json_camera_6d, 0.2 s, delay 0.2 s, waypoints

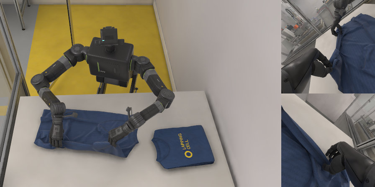R -485 296 1842, -8 67 74, -3 74 -68, 28, tips 15 25 124, 21 68 125, 4 68 125, -13 69 122, -28 70 109. L -153 273 1744, -16 66 73, 95 -10 30, 0, tips 14 -36 125, 21 -49 125, 6 -49 126, -12 -47 122, -27 -49 109. Base. Camera 2465, 8 -65 -76
{"right": {"position": [-0.485, 0.296, 1.842], "rotation": [0.997, 0.073, 0.036, -0.030, 0.737, -0.676], "gripper": 0.028, "thumb": [0.015, 0.025, 0.124], "index": [0.021, 0.068, 0.125], "middle": [0.004, 0.068, 0.125], "ring": [-0.013, 0.069, 0.122], "little": [-0.028, 0.070, 0.109]}, "left": {"position": [-0.153, 0.273, 1.744], "rotation": [-0.275, -0.744, 0.608, 0.947, -0.102, 0.304], "gripper": 0.000, "thumb": [0.014, -0.036, 0.125], "index": [0.021, -0.049, 0.125], "middle": [0.006, -0.049, 0.126], "ring": [-0.012, -0.047, 0.122], "little": [-0.027, -0.049, 0.109]}, "base": [0.000, 0.000, 0.000]}

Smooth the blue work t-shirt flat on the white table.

{"right": {"position": [-0.485, 0.293, 1.838], "rotation": [0.997, 0.075, 0.032, -0.034, 0.738, -0.674], "gripper": 0.029, "thumb": [0.015, 0.024, 0.124], "index": [0.021, 0.069, 0.125], "middle": [0.004, 0.068, 0.125], "ring": [-0.013, 0.069, 0.122], "little": [-0.028, 0.071, 0.109]}, "left": {"position": [-0.153, 0.273, 1.743], "rotation": [-0.279, -0.744, 0.607, 0.946, -0.105, 0.306], "gripper": 0.000, "thumb": [0.019, -0.073, 0.107], "index": [0.019, -0.029, 0.115], "middle": [0.004, -0.039, 0.120], "ring": [-0.012, -0.048, 0.122], "little": [-0.027, -0.050, 0.109]}, "base": [-0.001, 0.000, 0.000]}
